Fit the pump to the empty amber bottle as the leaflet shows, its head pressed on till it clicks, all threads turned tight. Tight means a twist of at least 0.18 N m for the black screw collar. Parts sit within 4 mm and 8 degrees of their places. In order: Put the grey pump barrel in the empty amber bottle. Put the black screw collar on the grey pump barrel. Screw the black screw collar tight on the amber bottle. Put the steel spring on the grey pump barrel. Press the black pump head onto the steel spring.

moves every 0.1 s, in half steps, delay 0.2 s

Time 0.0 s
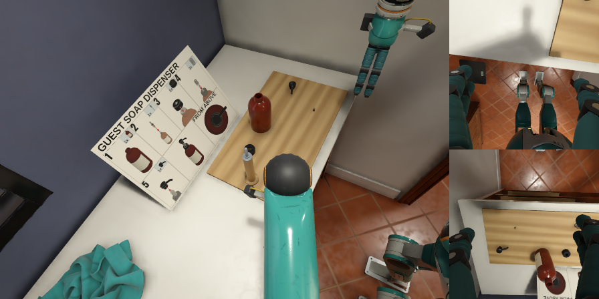C558 R567626374501600500457500410126t500425646i512574647m488574647e638585386 L507655294500600500544500590126t500575645i512426647m488426647e507609220

hold
R500494500 L500492500
R502478498e507472491 L502476500e497502504
R504458499502500502500e512446483 L502458500502500502500e499494506
R502444498e513434480 L500446498e503476504
R502444498e509436477 L500442498500500502500e507470505
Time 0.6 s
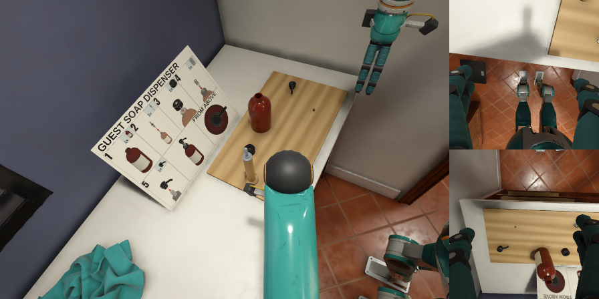C558 R567619374499600501457500410126t500425646i512574647m488574647e640579384 L508647294499600501544499590126t500575645i512426647m488426647e507608221

R502450498500500500500e509438479 L500448500e511466506
R500454500e509440479 L500456500e514464502
R498458502e505440478 L500460500e516464502
R498472502e503444480 L500474500500500498500e516470500
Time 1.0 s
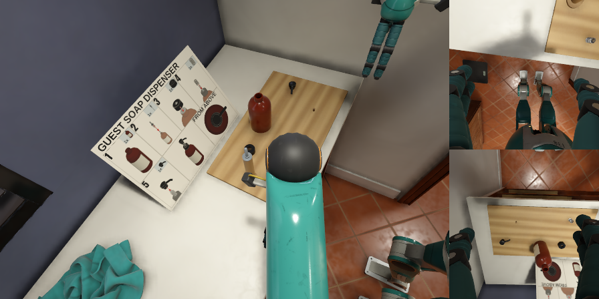C558 R568608374499600501456500410126t500425646i512574647m488574647e641565379 L508637294498600501544500590126t500575645i512426647m488426647e509600222

R496492501498500498500e498458484 L498496502498500498500e514486502
R494508503e493484495 L498510502498500498500e506504503
L498510502
hold
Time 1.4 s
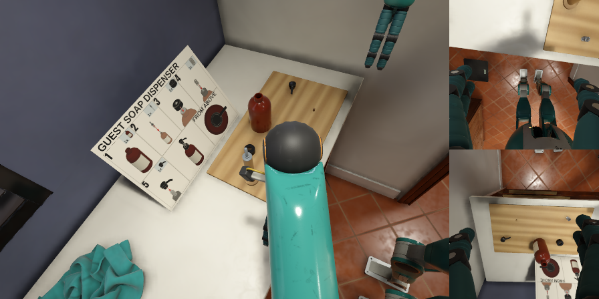C558 R567606374501600500457500410126t500425646i512574647m488574647e641556376 L507635294500600500544500590126t500575645i512426647m488426647e512597222

hold
hold
B501500504
B506500515
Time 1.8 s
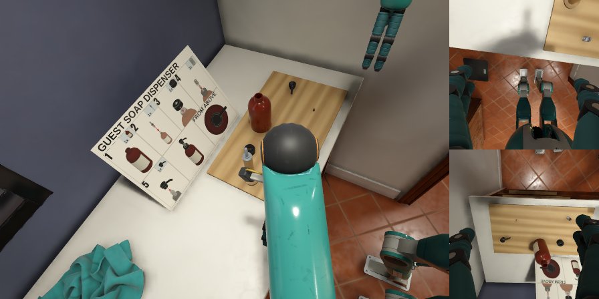C558 R567606374500600500457500410126t500425646i512574647m488574647e641556376 L507635294500600500544500590126t500575645i512426647m488426647e512598222

B513500531
B519501546
B523501557
B526501565
